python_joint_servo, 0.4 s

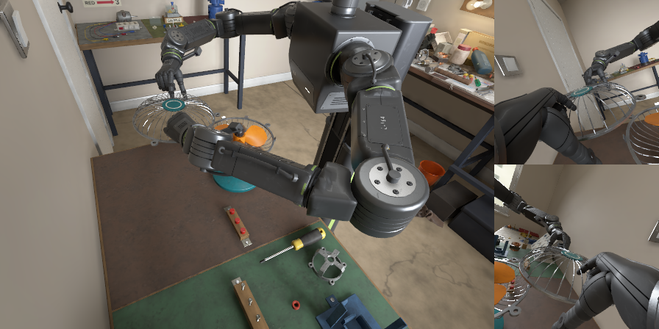R joints 70 50 -76 102 132 -39 -39, 490 -45 251, -16 57 -80, 40 78 48, 56, tips 13 -10 103, 13 81 106, 5 36 63, -8 34 55, -18 33 50. L joints 66 71 -75 114 135 -31 -39, 469 142 251, -2 -60 -80, -57 66 -48, 57, tips 13 11 103, 13 -80 106, 5 -37 63, -8 -34 56, -18 -33 50. Torso joints 734. Base. Camera 452 690 651, -19 -71 -68, -98 20 6
right.servo_j([1.225, 0.879, -1.332, 1.773, 2.309, -0.681, -0.683])
right.gripper.move(0.056)
right.move_thumb(0.013, -0.010, 0.103)
right.move_index(0.013, 0.081, 0.106)
right.move_middle(0.005, 0.036, 0.063)
right.move_ring(-0.008, 0.034, 0.055)
right.move_little(-0.018, 0.033, 0.050)
left.servo_j([1.151, 1.233, -1.308, 1.984, 2.363, -0.541, -0.689])
left.gripper.move(0.057)
left.move_thumb(0.013, 0.011, 0.103)
left.move_index(0.013, -0.080, 0.106)
left.move_middle(0.005, -0.037, 0.063)
left.move_ring(-0.008, -0.034, 0.056)
left.move_little(-0.018, -0.033, 0.050)
torso.move(0.734)
base.move(0.000, 0.000, 0.000)

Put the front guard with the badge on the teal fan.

right.gripper.move(0.057)
right.move_thumb(0.013, -0.011, 0.103)
right.move_index(0.013, 0.082, 0.105)
left.move_thumb(0.013, 0.010, 0.103)
left.move_index(0.013, -0.082, 0.105)
left.move_middle(0.005, -0.036, 0.063)
